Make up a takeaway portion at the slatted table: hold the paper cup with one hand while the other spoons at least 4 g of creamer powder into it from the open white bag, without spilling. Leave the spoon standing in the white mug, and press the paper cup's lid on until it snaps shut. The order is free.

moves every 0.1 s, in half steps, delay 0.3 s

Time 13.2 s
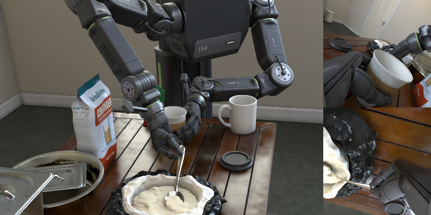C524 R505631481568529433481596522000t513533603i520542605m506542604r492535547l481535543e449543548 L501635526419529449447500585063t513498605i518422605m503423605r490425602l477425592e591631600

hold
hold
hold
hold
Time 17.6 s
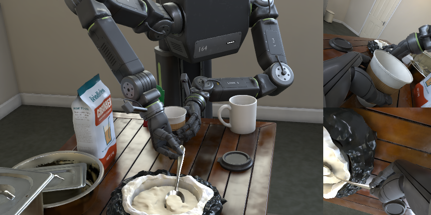C524 R505631481568529433481596522000t513533603i520542605m506542604r492536547l481535542e449543548 L501635526419529449447500585063t512498605i518422605m503423605r490425602l477425592e591631600

Lt501491500i499506501m500501501
hold
hold
Rt505530483i494481489
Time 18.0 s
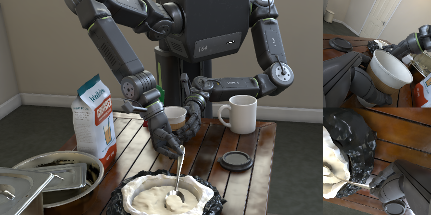C524 R505631481568529433481596522000t513533603i520542605m506542604r492536547l481535542e449543548 L501635526419529449447500585063t512498605i518422605m503423605r490425602l477425592e591631600

hold
hold
hold
hold
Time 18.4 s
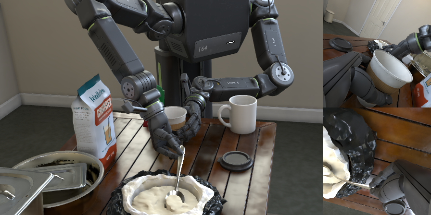C524 R505631481568529433481596522000t513533603i520542605m506542604r492536547l481535542e449543548 L501635526419529449447500585063t513498605i517422606m503423606r489425602l477425592e591631600

hold
hold
hold
hold
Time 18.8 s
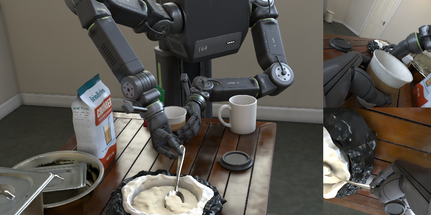C524 R505631481568529433481596522000t513533603i519542605m506542604r492536547l481535542e449543548 L501635526419529449447500585063t513498605i517422606m503423606r489425602l477425592e591631600

hold
hold
Rt504530483m498489494
hold
